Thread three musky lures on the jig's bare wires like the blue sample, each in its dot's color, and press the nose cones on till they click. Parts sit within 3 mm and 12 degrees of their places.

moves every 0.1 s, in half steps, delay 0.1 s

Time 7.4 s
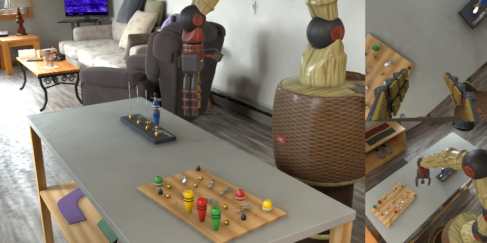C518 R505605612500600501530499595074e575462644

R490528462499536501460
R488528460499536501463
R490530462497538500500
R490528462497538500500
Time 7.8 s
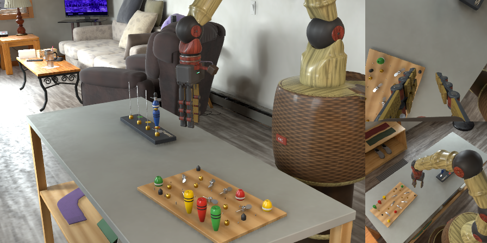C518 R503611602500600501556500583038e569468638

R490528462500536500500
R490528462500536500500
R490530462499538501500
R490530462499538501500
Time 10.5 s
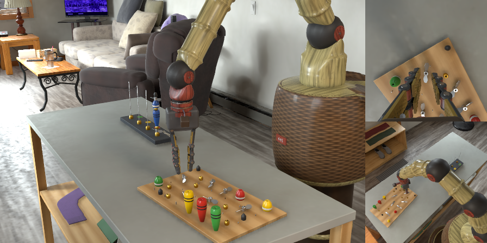C518 R496639576500600500599500514024e553492617

R503526503
R503518503
R501508501
hold
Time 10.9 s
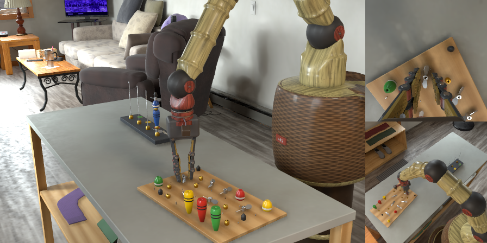C518 R496645576500600500599500515024e552496616

R500496503
R501496504500500500476
hold
hold
hold
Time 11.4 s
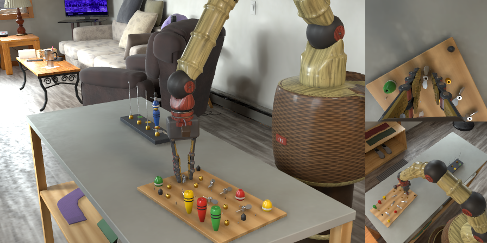C518 R496645576500600501599500515020e551496616

hold
hold
hold
hold
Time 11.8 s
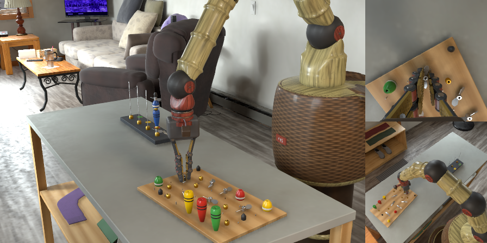C518 R496645576500600501599500515009e551496616

hold
hold
R500474503
R499448507499498499500
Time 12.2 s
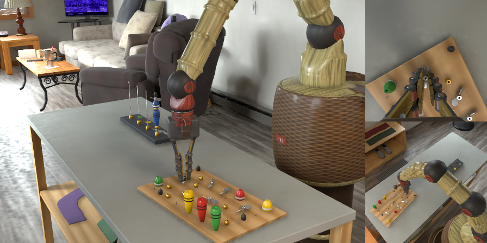C518 R496645577500600501599500515009e551496616

R492424526497494500500
R485418547500492500500
R475422568501490499500
R471434581501488499500
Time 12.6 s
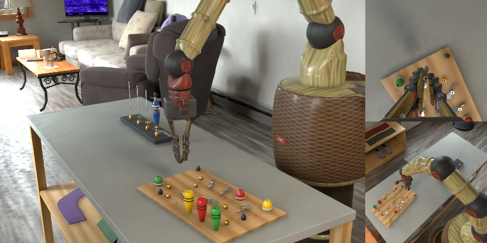C518 R493630583499600499598501519009e555487622

R467446591501490499500
R465450595501490499500
R465456598500490500500
R467460599501490501500
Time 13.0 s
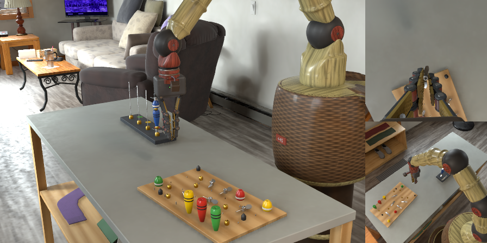C518 R486618602500600499596500527009e556479634

R467464599503488500500
R464466599501488499500
R462468601500490500500
R462470601501490501500
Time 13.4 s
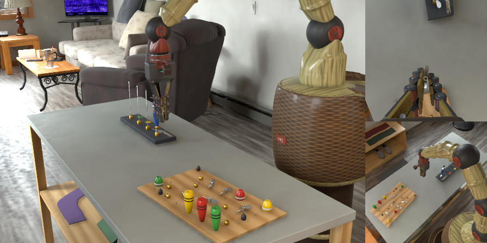C518 R478611623501600499594500535009e555475646

R464472602501490501500
R465474601503490500500
R465474601503490500500
R464474602501488501500
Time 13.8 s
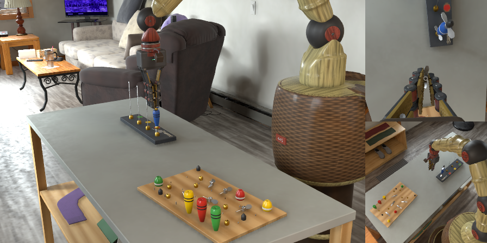C518 R470606645500600499591500542009e554474656

R464476602500488500500
R465478601500490500500
R464478599501490501500
R464478599501490501500
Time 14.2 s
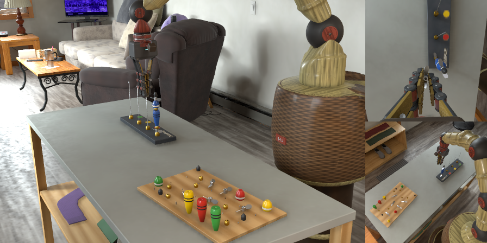C518 R462601667501600499587500550009e550475667

R467478599503490500500
R467480599503490500500
R465480598501490501500
R465484598501490501500
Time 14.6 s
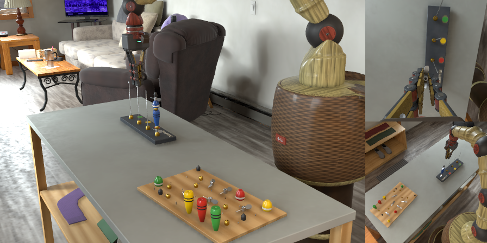C518 R454597689501600499583500556009e546479677

R465484601501488501500
R467486599501488501500
R467490596501490501500
R470496591501492501500
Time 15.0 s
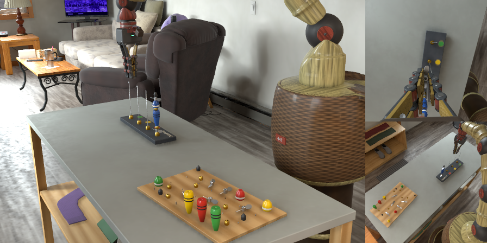C518 R445595711501600499578500563009e541486687

R474504578501492501500
R481510560501494501500
R490514535501496501500
R497514517
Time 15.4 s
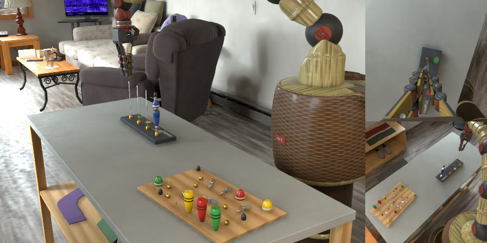C518 R440597727501600499574500567009e535495696

R501506504
R504500499501500501500
R503496497
hold
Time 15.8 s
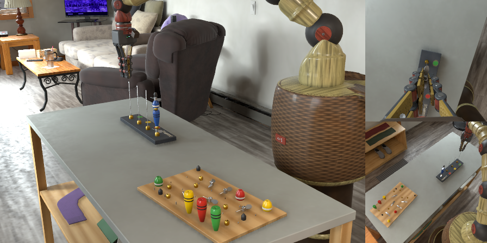C518 R439599728500600500574500567009e535497697

hold
hold
R506496497
hold
R504496496
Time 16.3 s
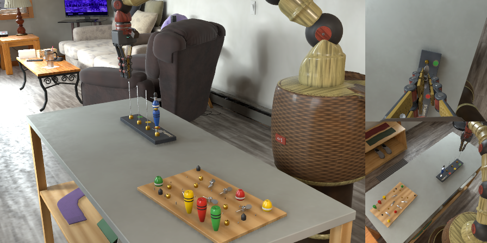C518 R439599728500600500574500567009e534497697

hold
hold
hold
R506496500
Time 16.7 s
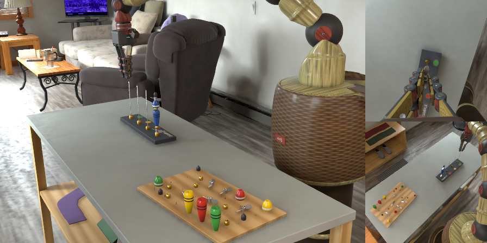C518 R439599728500600500574500567009e534497697

R507500499500502500500
R508504500
R508508500500502500500
R508508500501502501500
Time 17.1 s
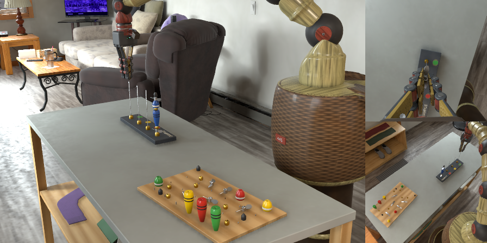C518 R440600728500600500575500567009e535497697

R507506499501502501500
R506504497
R504506499
R503508500
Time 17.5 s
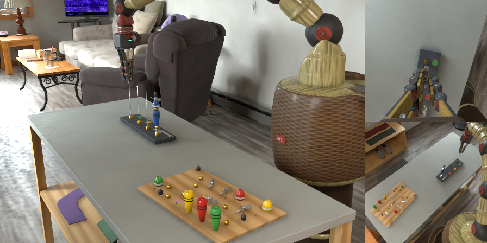C518 R441603728500600500575500566009e535497697

R503506500
R501502499
hold
hold
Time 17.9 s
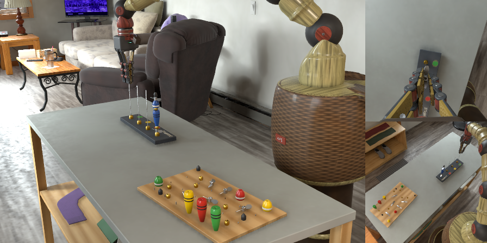C518 R441605728500600500575500566009e534498697

hold
R504516499
R504540499
R504560499
R501568499
